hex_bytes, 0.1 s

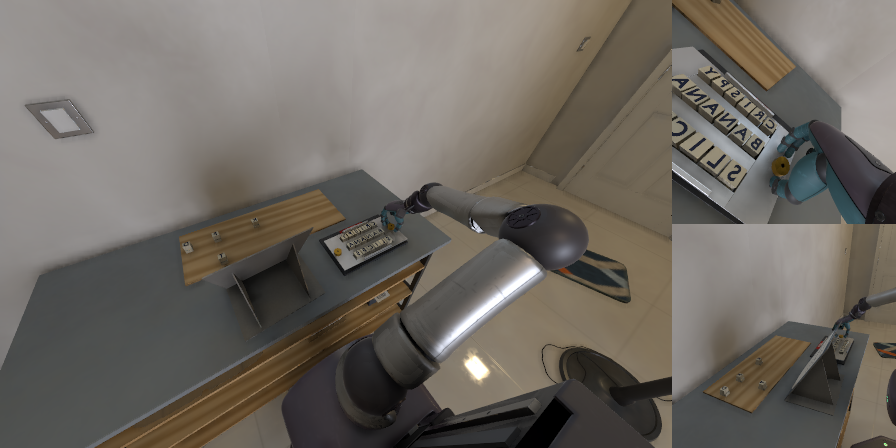R 213 618 620, 1 100 -1, -60 1 80, 36, tips 15 21 124, 23 73 126, 6 72 125, -10 40 66, -22 39 59. Base. Head -31 44. Camera 1410, 0 70 71, 100 0 0

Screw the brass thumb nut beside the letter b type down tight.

7FD8088037F57FB59CA15800800800800800800800800800800800800800800800800800800800800
